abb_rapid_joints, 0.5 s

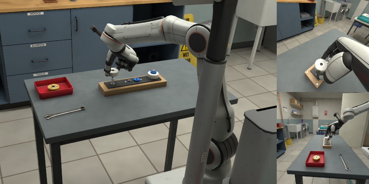R joints -23 9 102 -63 63 100, 681 132 108, 35 18 -92, 46 -89 0, 28, tips 21 32 176, 22 100 178, 9 64 89, -15 61 79, -31 59 72. Torso joints 376. Camera -654 622 791, 79 -37 -49, -39 -92 6
MoveAbsJ [-23.2,9.1,101.6,-62.6,62.7,99.5], vmax, fine, tool0;
g_MoveTo 28.5;
Set_thumb [21.4,32.2,176.1];
Set_index [21.7,100.2,177.9];
Set_middle [9.2,63.7,88.8];
Set_ring [-14.6,60.7,79.3];
Set_little [-31.1,59.5,72.2];
Set_torso [376.3];

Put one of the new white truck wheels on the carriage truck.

MoveAbsJ [-23.1,9.9,103.3,-63.4,60.6,102.4], vmax, fine, tool0;
g_MoveTo 13.1;
Set_thumb [22.4,46.8,173.3];
Set_index [23.5,85.4,174.9];
Set_middle [9.2,63.7,88.7];
Set_ring [-14.9,61.3,79.0];
Set_little [-30.4,59.4,72.2];
